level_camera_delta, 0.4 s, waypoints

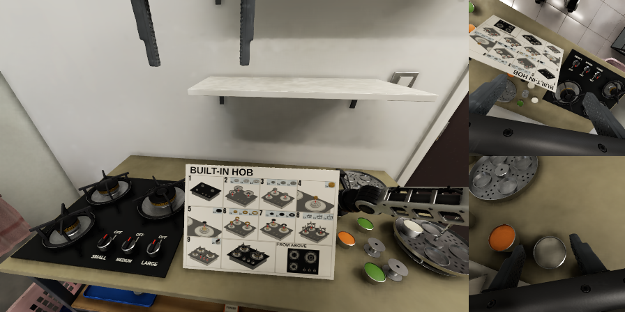R 305 492 468, -29 71 65, 91 0 40, 64. L -46 8 270, 0 100 0, -99 0 -14, 110. Base. Camera 543, 0 53 85, 100 0 0

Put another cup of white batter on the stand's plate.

R500519500500500500500 L500500500 B500500500
